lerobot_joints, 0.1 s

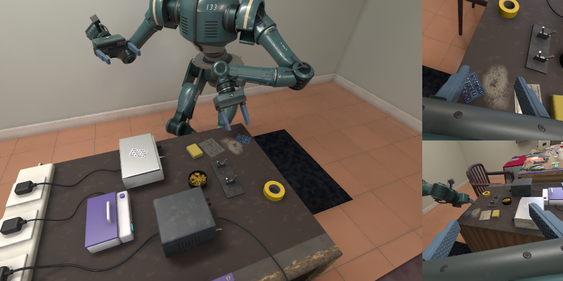R joints 21 40 -4 118 -77 63 -38, 451 -145 265, 34 92 -17, 94 -35 0, 110. L joints 49 53 -66 126 -157 114 107, 428 315 88, 42 56 -71, 78 -62 -3, 72. Torso joints 247. Camera 1046 478 574, -68 -30 -67, -42 91 2
{"right_j1.pos": 20.7, "right_j2.pos": 40.3, "right_j3.pos": -3.5, "right_j4.pos": 117.8, "right_j5.pos": -77.4, "right_j6.pos": 62.9, "right_j7.pos": -38.3, "right_grip.pos": 100, "left_j1.pos": 49.1, "left_j2.pos": 53.3, "left_j3.pos": -66.2, "left_j4.pos": 126.4, "left_j5.pos": -156.7, "left_j6.pos": 114.5, "left_j7.pos": 106.6, "left_grip.pos": 66, "t1.pos": 246.8}

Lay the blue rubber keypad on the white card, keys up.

{"right_j1.pos": 20.9, "right_j2.pos": 40.4, "right_j3.pos": -3.5, "right_j4.pos": 117.8, "right_j5.pos": -77.4, "right_j6.pos": 62.9, "right_j7.pos": -38.1, "right_grip.pos": 100, "left_j1.pos": 66.8, "left_j2.pos": 52.4, "left_j3.pos": -85.8, "left_j4.pos": 124.6, "left_j5.pos": -145.5, "left_j6.pos": 114.8, "left_j7.pos": 122.6, "left_grip.pos": 66, "t1.pos": 245.6}
